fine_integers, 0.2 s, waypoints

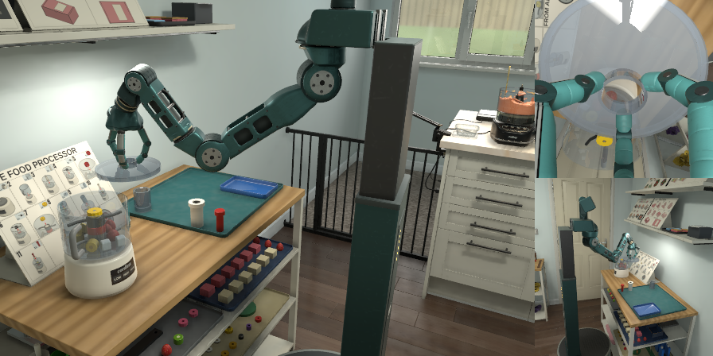R 561 190 279, 0 -1 -100, -99 13 0, 42, tips 0 -30 151, 24 14 151, -26 15 152. Base. Camera -258 1192 699, 35 -87 -35, -93 -38 2
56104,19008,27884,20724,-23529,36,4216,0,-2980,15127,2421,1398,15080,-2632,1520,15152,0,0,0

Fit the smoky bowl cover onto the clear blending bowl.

55466,24941,28273,22177,-22275,-22,2720,0,90,13511,-1046,-583,12719,1067,-780,12552,0,1,-1
